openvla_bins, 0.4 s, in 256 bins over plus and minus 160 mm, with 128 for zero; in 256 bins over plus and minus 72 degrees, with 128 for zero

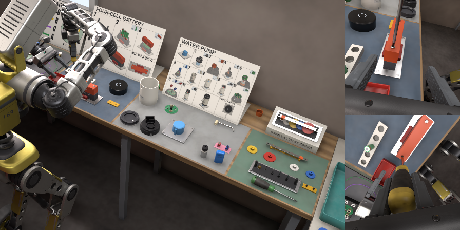R -459 -294 1964, -10 74 67, 33 66 -67, 29. L -541 -214 2052, 74 67 5, -46 56 -69, 80. Base. Camera 1381, 11 -74 -67

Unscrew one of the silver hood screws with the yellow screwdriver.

128 128 128 137 60 67 1 128 128 128 128 128 128 185 128 128 128
